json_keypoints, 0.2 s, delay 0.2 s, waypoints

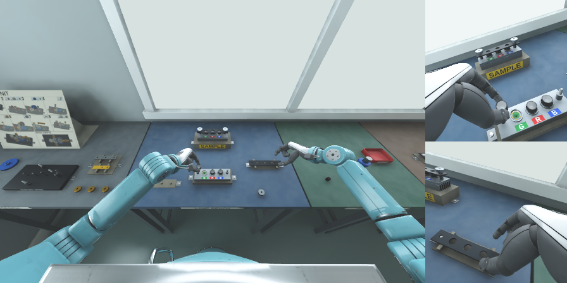R 505 -311 59, 0 51 -86, 100 0 0, 27, tips 15 18 124, 15 76 126, 7 44 74. L 442 64 93, 3 -46 -89, -100 -6 0, 7, tips 15 -30 124, 16 -61 126, 7 -45 63. Base. Head 0 48. Camera 118 0 607, 67 0 -74, 0 -100 0
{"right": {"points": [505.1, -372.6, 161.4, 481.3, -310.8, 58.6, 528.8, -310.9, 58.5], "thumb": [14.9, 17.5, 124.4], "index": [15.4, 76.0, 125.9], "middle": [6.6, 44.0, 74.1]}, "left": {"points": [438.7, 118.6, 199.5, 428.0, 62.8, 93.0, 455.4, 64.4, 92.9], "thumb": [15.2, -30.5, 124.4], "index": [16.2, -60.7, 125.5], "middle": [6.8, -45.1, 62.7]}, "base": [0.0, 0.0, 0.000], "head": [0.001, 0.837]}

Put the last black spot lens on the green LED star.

{"right": {"points": [505.1, -352.5, 151.5, 481.3, -290.7, 48.7, 528.7, -290.9, 48.6], "thumb": [15.0, 17.2, 124.4], "index": [15.4, 76.1, 125.9], "middle": [6.6, 43.7, 73.3]}, "left": {"points": [438.7, 98.4, 189.5, 431.8, 42.8, 83.0, 451.7, 44.0, 82.9], "thumb": [16.2, -39.6, 122.4], "index": [16.6, -52.9, 122.6], "middle": [6.8, -45.1, 62.6]}, "base": [0.5, -0.1, 0.000]}
